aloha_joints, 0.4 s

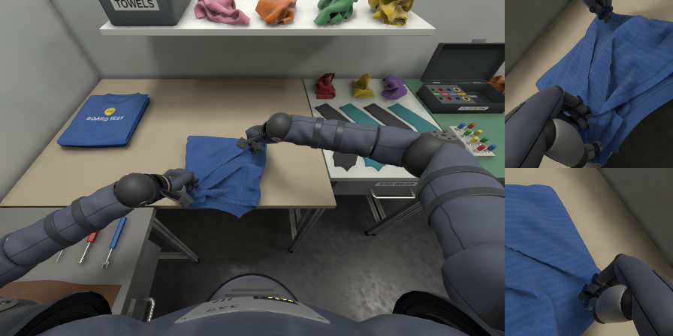R joints 72 25 -91 92 46 -55 50, 581 -8 60, 0 0 -100, 88 48 0, 0, tips 13 47 122, 21 50 126, 2 47 124, -13 47 122, -28 49 109. L joints 18 58 -43 132 28 -67 44, 418 199 42, 0 0 -100, -95 30 0, 27, tips 15 -24 124, 21 -68 125, 4 -66 125, -13 -66 122, -27 -67 109. Torso joints 696. Base. Head 0 54. Camera 123 0 597, 58 0 -81, 0 -100 0
[0.309, 1.005, -0.756, 2.298, 0.496, -1.173, 0.760, 0.29, 0.015, -0.024, 0.124, 0.021, -0.068, 0.125, 0.004, -0.066, 0.125, -0.013, -0.066, 0.122, -0.027, -0.067, 0.109, 1.264, 0.443, -1.591, 1.605, 0.801, -0.959, 0.873, 0.00, 0.013, 0.047, 0.122, 0.021, 0.050, 0.126, 0.002, 0.047, 0.124, -0.013, 0.047, 0.122, -0.028, 0.049, 0.109, 0.696, 0.000, 0.000, 0.000, -0.001, 0.950]

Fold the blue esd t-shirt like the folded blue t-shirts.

[0.379, 1.006, -0.738, 2.301, 0.587, -1.209, 0.714, 0.26, 0.015, -0.027, 0.124, 0.021, -0.067, 0.125, 0.004, -0.067, 0.125, -0.012, -0.066, 0.122, -0.027, -0.069, 0.110, 1.259, 0.472, -1.607, 1.765, 0.728, -1.042, 0.996, 0.00, 0.015, 0.050, 0.120, 0.021, 0.046, 0.124, 0.004, 0.048, 0.124, -0.013, 0.051, 0.122, -0.028, 0.053, 0.109, 0.695, 0.000, 0.000, 0.000, -0.001, 0.950]
